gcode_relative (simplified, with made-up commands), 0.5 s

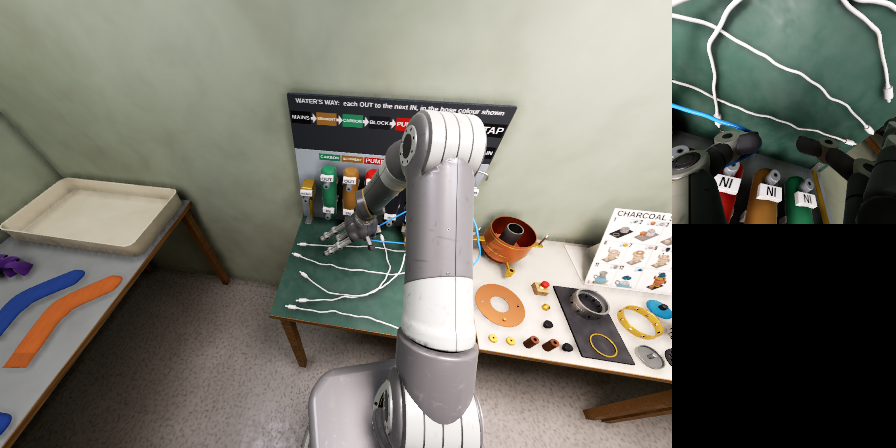R 647 -30 900, 26 7 -96, -14 99 3, 42, tips 0 -41 160, 30 125 157, 0 25 160, -30 125 157. Base. Head -8 48. Camera 16 125 1715, 66 -9 -74, -14 -99 -1

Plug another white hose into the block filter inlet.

G91 G1 X-0.3 Y2.5 Z0.0 A-0.1 B0.0 C0.0 S24.0
M100 (thumb) 0.0 4.0 -3.6
M100 (base) 0.1 0.0 0.1
